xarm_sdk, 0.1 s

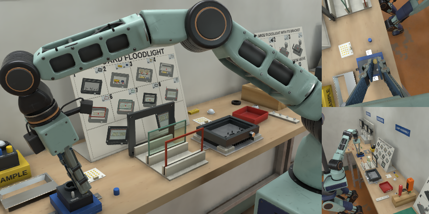R 356 461 78, 0 -31 -95, -100 1 0, 13. Base. Camera -226 703 483, 73 -59 -35, -63 -77 0
arm.set_servo_cartesian([356.3, 461.1, 78.4, -179.8, -18.3, -90.5])
arm.set_gripper_position(83)
base.move(0.0, 0.0, 0.0)

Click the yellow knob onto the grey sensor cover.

arm.set_servo_cartesian([356.4, 459.7, 71.4, -179.8, -18.3, -90.5])
arm.set_gripper_position(3)
